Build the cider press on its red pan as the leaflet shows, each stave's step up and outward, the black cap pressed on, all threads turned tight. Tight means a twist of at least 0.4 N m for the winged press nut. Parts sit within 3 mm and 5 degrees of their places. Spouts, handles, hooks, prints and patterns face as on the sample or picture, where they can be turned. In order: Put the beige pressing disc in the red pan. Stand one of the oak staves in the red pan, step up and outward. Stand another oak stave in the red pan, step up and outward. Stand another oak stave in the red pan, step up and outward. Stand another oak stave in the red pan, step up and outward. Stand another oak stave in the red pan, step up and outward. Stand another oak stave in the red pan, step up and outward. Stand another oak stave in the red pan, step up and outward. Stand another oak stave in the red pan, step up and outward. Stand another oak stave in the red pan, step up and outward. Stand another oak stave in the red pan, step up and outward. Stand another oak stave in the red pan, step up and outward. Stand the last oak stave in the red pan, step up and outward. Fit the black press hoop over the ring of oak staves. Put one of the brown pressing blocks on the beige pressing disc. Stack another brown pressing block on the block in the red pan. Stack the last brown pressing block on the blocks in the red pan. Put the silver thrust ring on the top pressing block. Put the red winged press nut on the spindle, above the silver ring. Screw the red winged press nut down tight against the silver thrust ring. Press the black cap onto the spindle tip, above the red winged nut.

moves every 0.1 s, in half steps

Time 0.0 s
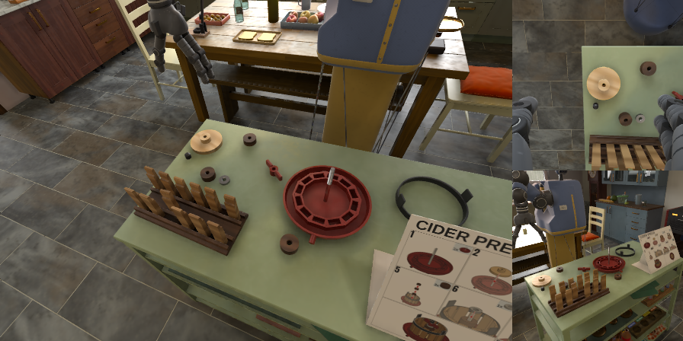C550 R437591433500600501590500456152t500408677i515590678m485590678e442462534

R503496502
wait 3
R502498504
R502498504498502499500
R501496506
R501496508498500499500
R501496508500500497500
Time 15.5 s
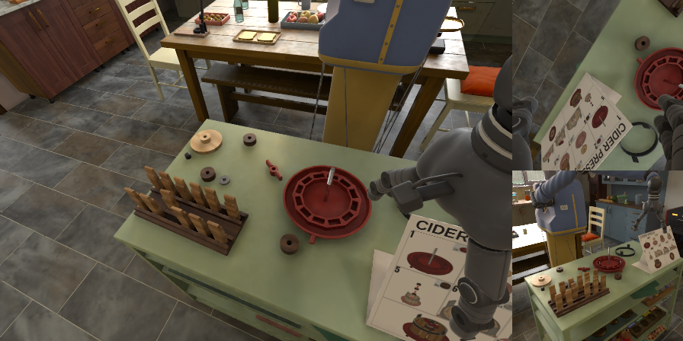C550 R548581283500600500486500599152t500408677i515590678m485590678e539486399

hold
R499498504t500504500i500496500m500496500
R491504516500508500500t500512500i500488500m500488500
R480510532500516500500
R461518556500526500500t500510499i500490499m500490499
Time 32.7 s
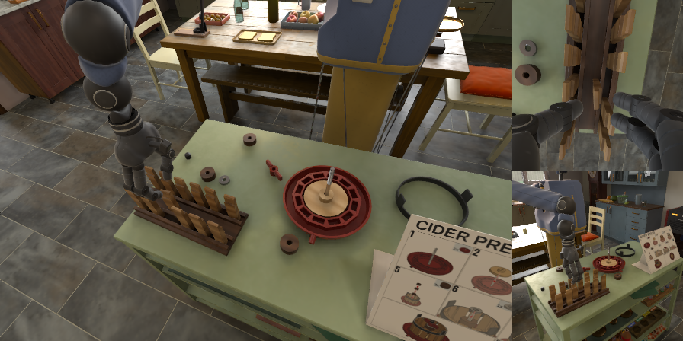C550 R428622347498600495463495407037t500469677i515529678m485529678e433512459

R504496501
hold
hold
hold
R503504500500498500500t500505500i500495500m500495500
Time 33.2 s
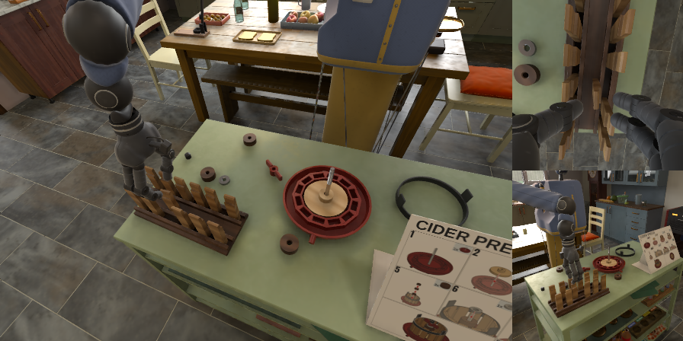C550 R428622347497600495463494407037t500469677i515529678m485529678e433512459

R503512500500496500500
R503520500499496502500t500505500i500495500m500495500e503510490
R503526500499496502500t500505500i500495500m500495500
R503526500t500502500i500499500m500499500
R502524501t500505499i500496499m500496499
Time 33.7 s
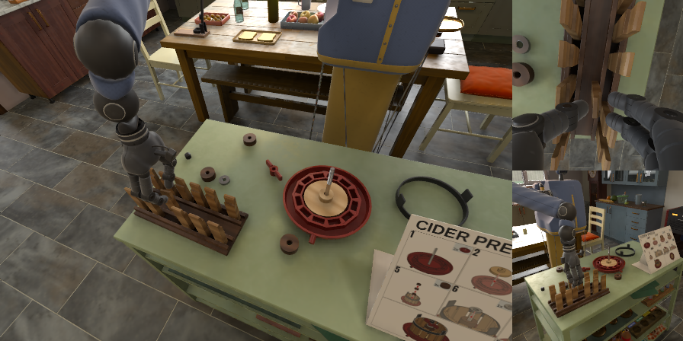C550 R428629347497600495466494406024t500476677i515523678m485522678e433514458

R502516501t500502500i500497500m500498500
R503510502t500506498i500496499m500495499
R503504502t500500501i500499500m500499500
hold
Rt500498501
hold
Rt500505500i500497501m500497501
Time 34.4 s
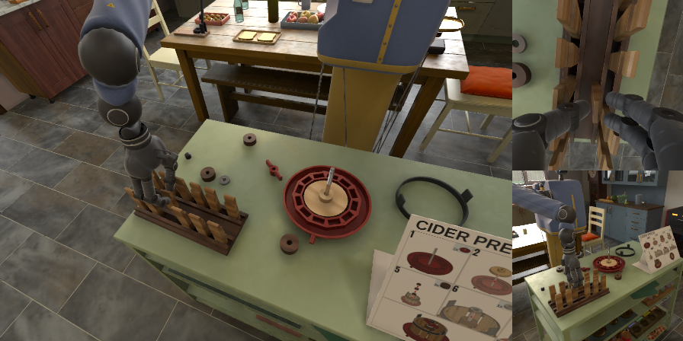C550 R428632347497600494466494406018t500479677i515520677m485519678e433516458

Rm500496501
Rt500505500i500496500m500495500
Rt500506500i500494500m500494500
Rt500505500m500494500
Rt500502500i500495500m500494500
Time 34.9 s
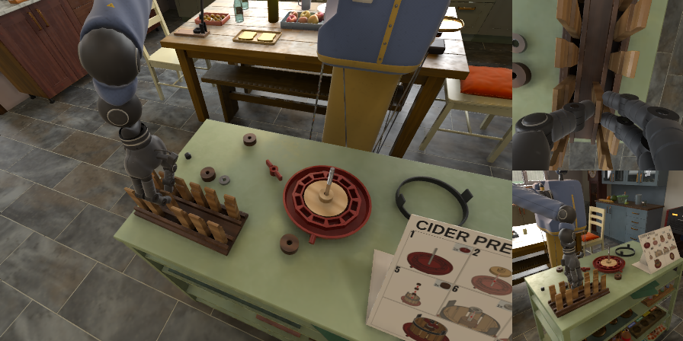C550 R428632347497600494466494406006t500486677i515515679m485514679e432516458

Rt500504498i500497498m500497498
Rt500511495i500493496m500493496
Rt500517492i500489495m500490495
Rt500517492i500488495m500488495
hold
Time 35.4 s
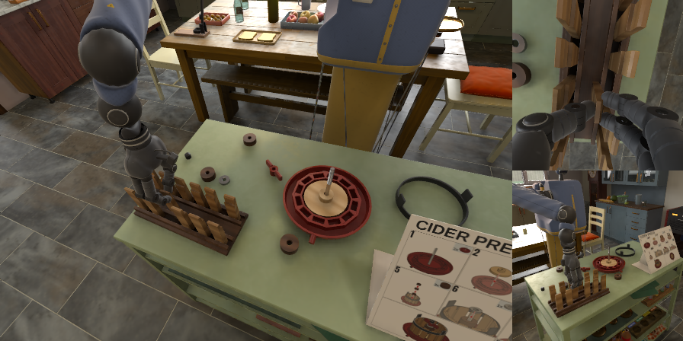C550 R428632347497600494466494406003t500487676i515513678m485513678e433516458

hold
hold
Rm500487495
R504494501
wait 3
R502478501
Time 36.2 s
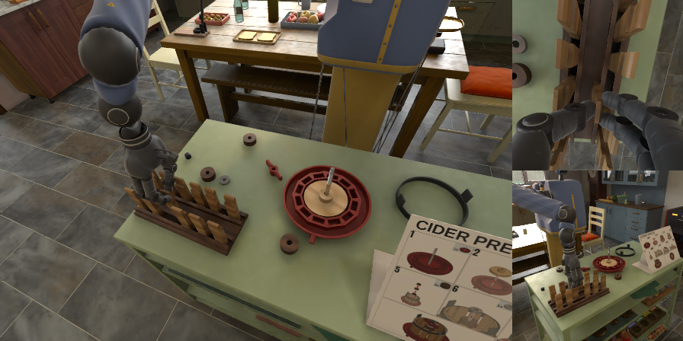C550 R428631347497600494466494406003t500487676i515513678m485512678e433516458

R502456501
R503424502500494500500e509466501
R507402500500486500500e514452500
R522390493500478500500e521446495
R538398488502470501500e528450485
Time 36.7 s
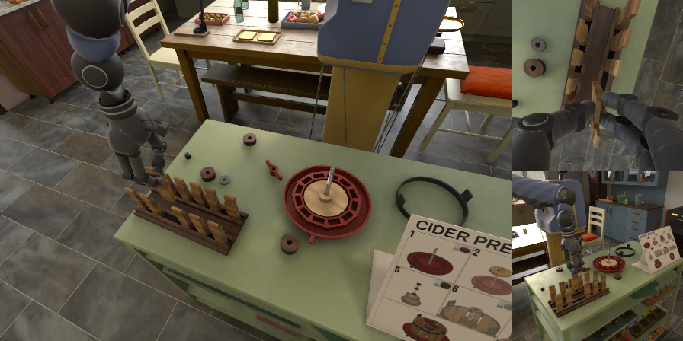C550 R431609346498600493478493403003t500487676i515513678m485512678e435505460

R563420473502466501500e534456473
R586444465500468500500
R599470460500468500500
R604488456500466500500
R606502457500466500500e539496444
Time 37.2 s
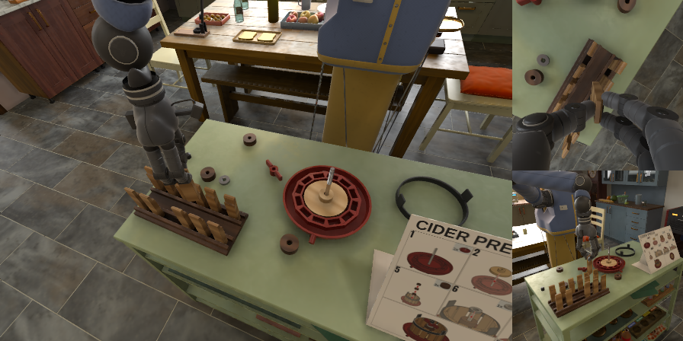C550 R455599335500600493510493401003t500487676i515513678m485512678e444497451

R608510461500468500500e541498446
R609512467500468500500e539502449
R608514471498468499500e533506453
R611514478498468499500e533506457
R612514484498468499500e533506460
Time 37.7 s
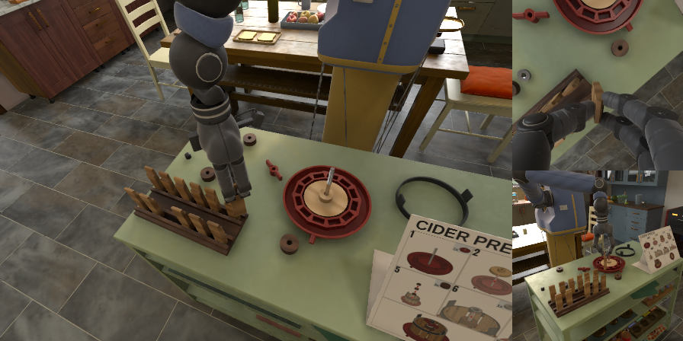C550 R484604327502600493539493408003t500487676i515513678m485512678e454495439

R615514493498466499500e532506461
R613512499500466500500e530504465
R612514508501468498500e528506468
R612516515500468497500e525508471
R611516523498468499500e525504476
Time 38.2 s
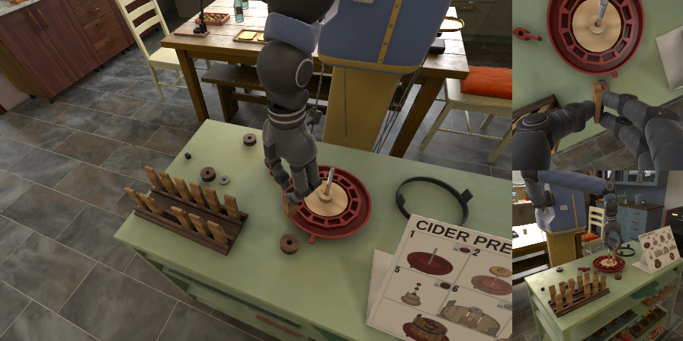C550 R514609328504600494565493425003t500487676i515513678m485512678e463495430

R612514528498466499500e527500475
R609514533500466500500
R607514536501468498500
R607518536501468498500
R602524536500468497500e531508470
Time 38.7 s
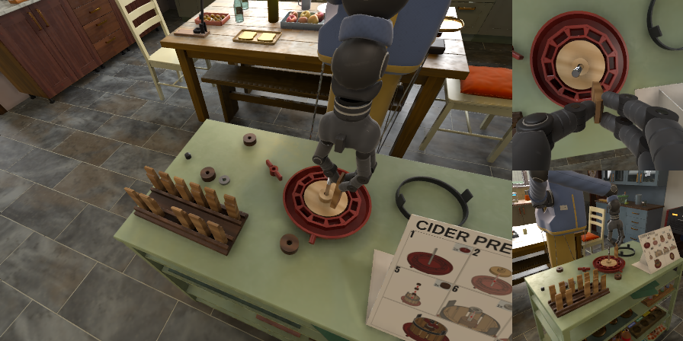C550 R543614337506600495586493449003t500487676i515513678m485512678e471494423

R593530534500470497500
R580534529500474500500
R549534517500484500500
R523528506
R506516502
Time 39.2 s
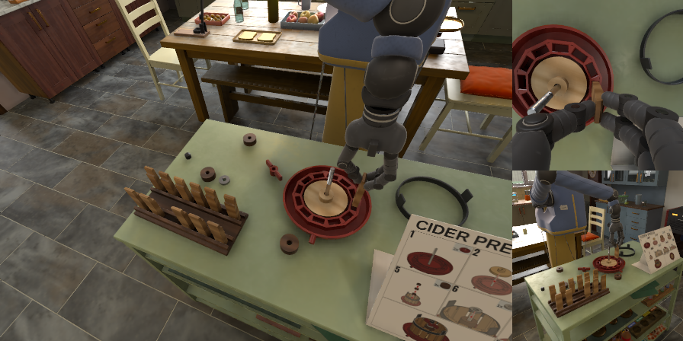C550 R557623342507600496592493463003t500487676i515513678m485512678e477498417

hold
hold
hold
R503498502
R502500501
R502504501498502499500
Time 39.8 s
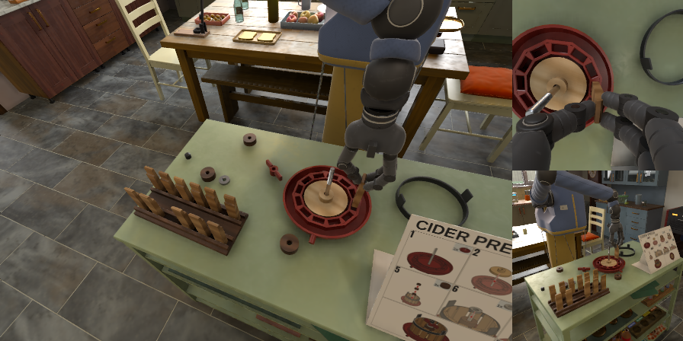C550 R557623342507600496592492462003t500487676i515513678m485512678e477498417

R502506501
R502508501
R504508501
R504510501
R503510502
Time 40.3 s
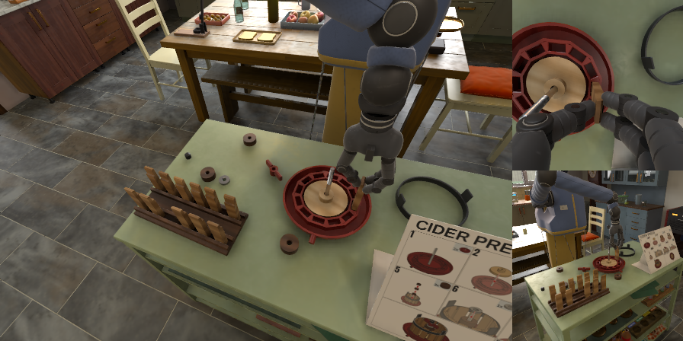C550 R557626342507600496592491462003t500487676i515513678m485512678e476501416

R502508501
R502508501e502504497
R503508502
R503508502
R503508502
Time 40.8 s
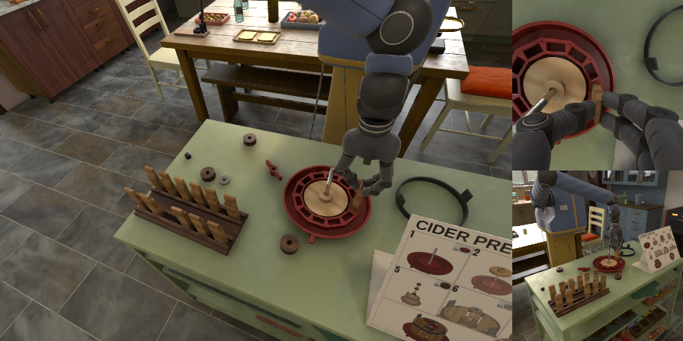C550 R557629343507600495592491462003t500487676i515513678m485512678e476502416

R502504501
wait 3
Rt500508497i500494498m500493498
Rt500501500i500499500m500499500
Rt500498500i500501500m500501500
Rt500497500i500503500m500503500
hold
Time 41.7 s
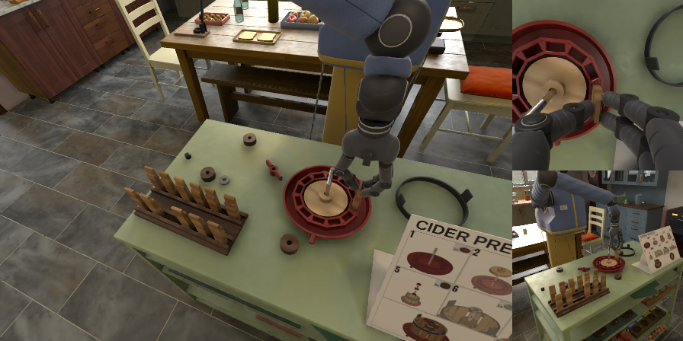C550 R557630343507600495592491462008t500485677i515515678m485514678e476502415

Rm500502500
Rt500498500
Ri500499500
Rt500498499
hold
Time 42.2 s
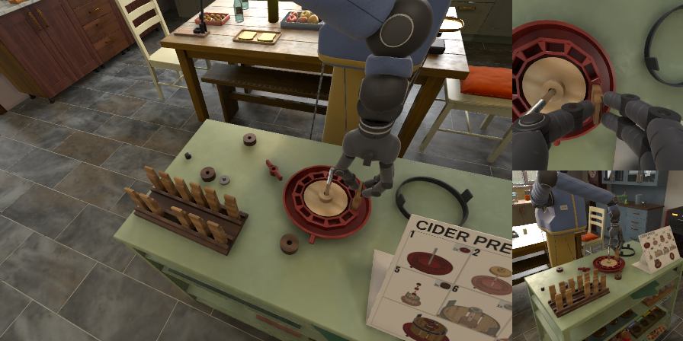C550 R557630342507600496592492462010t500484676i515516678m485516678e476502415

hold
hold
hold
R502480501t500488501i500508500m500509500
R499458502t500482501i500512500m500513500
R488432504498494499500t500486501i500511500
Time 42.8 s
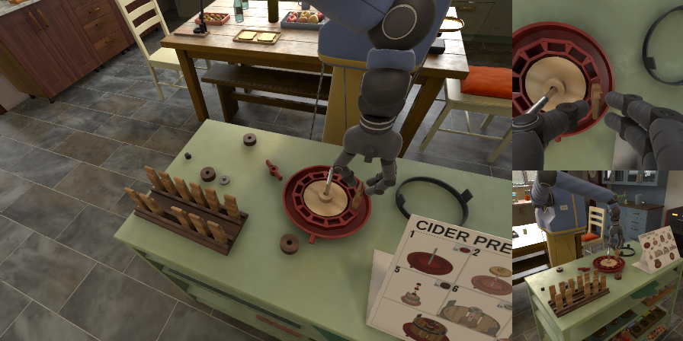C550 R556626342507600495592492462026t500474676i515522678m485522678e476500417

R473420508500488500500t500495500i500507500e486452534
R445426512500480500500t500501500e474450548
R418446518502472501500t500502500
R400468520502468501500
R394484518500468503500e453484553
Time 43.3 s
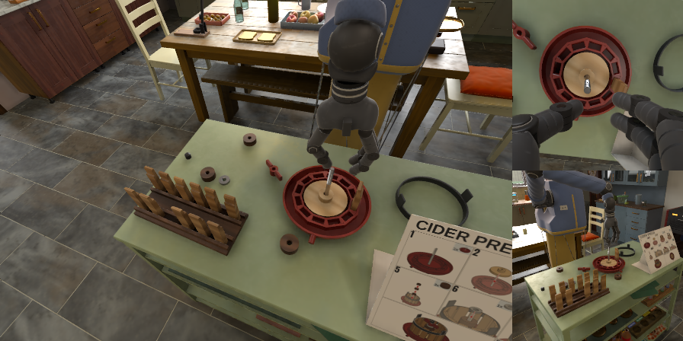C550 R538610346508600497598491482037t500470677i515528678m485529678e466489430

R394496518500470503500e455488549
R393500520500470503500e458492549
R393504520500468503500e460498546
R393504520500468503500e464498543
R393502520500470503500e468496541
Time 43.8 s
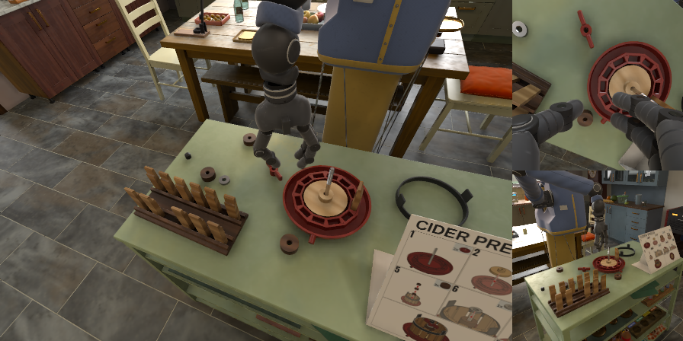C550 R508610351508600499599492511037t500470677i515528678m485529678e454486444

R395504521500470503500e468504539
R392504521500468503500e457526536
R392504521500468503500e460526536
R390506520500470503500e468520531
R396504519500470503500e466528530
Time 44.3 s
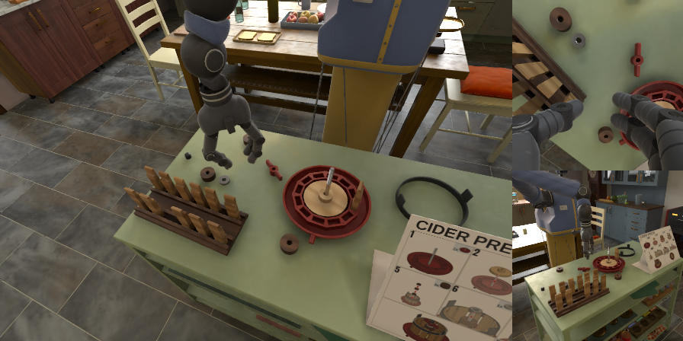C550 R478612357507600502592493540037t500470677i515528678m485529678e444489456

R396502519500468503500e468528529
R393504523499468504500e477516525
R395504521499470504500e488502521
R395504521500470503500e488506516
R393504520500468503500e478526517
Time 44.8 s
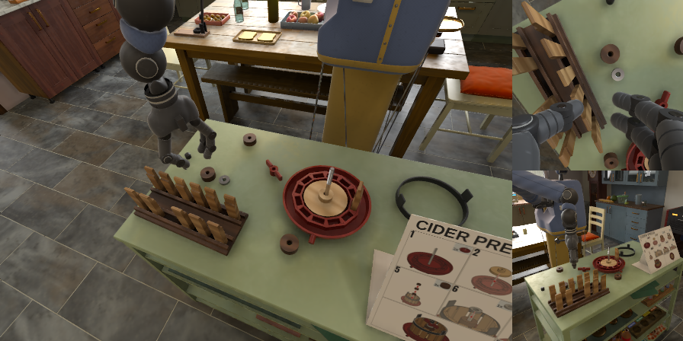C550 R448614362506600504576493564037t500470677i515528678m485529678e438492464

R392506521499468504500e478530517
R392510521499468504500e487518511
R395510521499468504500e492514504
R404514518499470504500e484534501
R420522517499470502500e484540498
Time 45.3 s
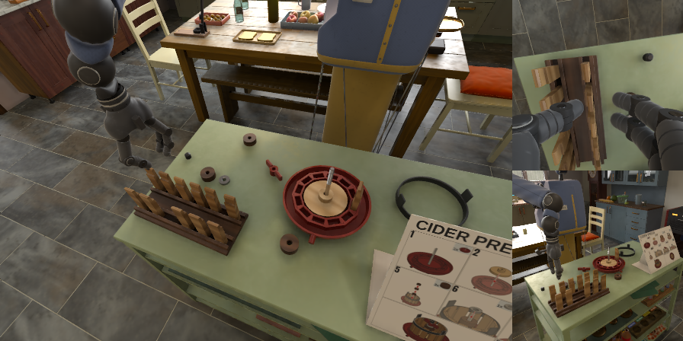C550 R419617368503600505554494584037t500470677i515528678m485529678e433498468

R446526511499476502500e492528494
R474520506499484504500e498518489
R493510503499492504500
hold
hold
